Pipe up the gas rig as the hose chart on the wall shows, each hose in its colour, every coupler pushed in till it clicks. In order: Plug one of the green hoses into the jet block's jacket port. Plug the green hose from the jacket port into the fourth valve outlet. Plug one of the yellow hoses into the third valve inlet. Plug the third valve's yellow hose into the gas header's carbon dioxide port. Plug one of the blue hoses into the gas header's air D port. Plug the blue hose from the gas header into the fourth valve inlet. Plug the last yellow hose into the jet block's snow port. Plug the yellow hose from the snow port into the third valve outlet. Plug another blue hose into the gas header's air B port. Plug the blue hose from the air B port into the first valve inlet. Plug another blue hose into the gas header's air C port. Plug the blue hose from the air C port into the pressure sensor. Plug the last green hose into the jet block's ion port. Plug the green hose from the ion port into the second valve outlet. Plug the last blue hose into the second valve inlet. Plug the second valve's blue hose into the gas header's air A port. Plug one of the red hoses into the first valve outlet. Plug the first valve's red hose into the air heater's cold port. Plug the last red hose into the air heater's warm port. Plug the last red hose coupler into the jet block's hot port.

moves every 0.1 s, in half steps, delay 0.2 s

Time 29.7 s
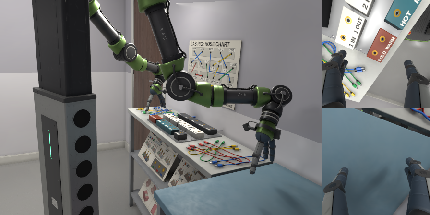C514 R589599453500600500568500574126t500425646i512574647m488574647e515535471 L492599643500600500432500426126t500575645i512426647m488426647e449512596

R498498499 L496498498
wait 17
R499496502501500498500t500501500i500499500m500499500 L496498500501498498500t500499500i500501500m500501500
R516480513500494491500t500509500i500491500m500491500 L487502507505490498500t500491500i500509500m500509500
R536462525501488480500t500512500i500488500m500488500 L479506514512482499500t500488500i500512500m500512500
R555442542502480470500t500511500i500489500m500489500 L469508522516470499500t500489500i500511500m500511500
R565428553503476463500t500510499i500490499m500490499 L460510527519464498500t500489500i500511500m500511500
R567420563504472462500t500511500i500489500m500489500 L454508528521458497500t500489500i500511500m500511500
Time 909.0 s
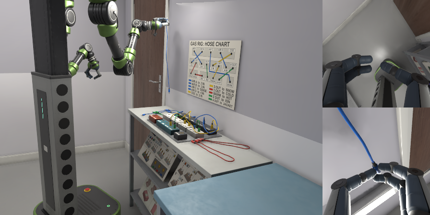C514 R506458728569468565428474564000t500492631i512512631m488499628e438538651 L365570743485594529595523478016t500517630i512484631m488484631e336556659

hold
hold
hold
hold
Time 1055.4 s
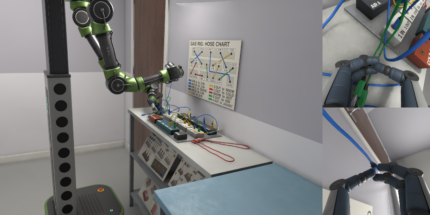C514 R517532682475470592416460464000t500490630i512510630m488499629e436555592 L500619674547571447447474419000t500502627i512498629m488498628e409546695

R492430503526502502500
R493438501521502502500
R495452502517502502500
R496470500t500507495m500497498
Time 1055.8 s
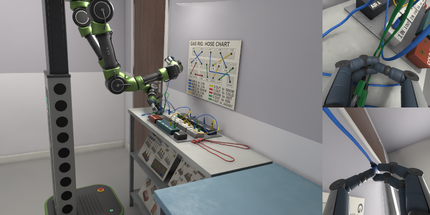C514 R516521683477457587416464460000t500490630i512510630m488499629e436555593 L500619674547571447447474419000t500502627i512498629m488498628e409546695

Rt500508495i500492497
Rt500509494i500491496m500496497
R498498499502500501500t500510493i500490495m500495497
Rt500511493i500489494
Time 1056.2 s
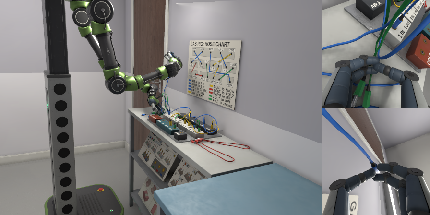C514 R515515683478451584416466458000t500490630i512511630m488498629e436555593 L500619674547571447447474419000t500502627i512498629m488498628e409546695

Rm500495496
Rt500511493
hold
hold
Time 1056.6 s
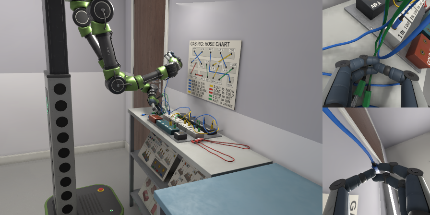C514 R515515683478450584416466458000t500491629i512511631m488498629e436555593 L500619674547571447447474419000t500502627i512498629m488498628e409546695

hold
hold
hold
hold
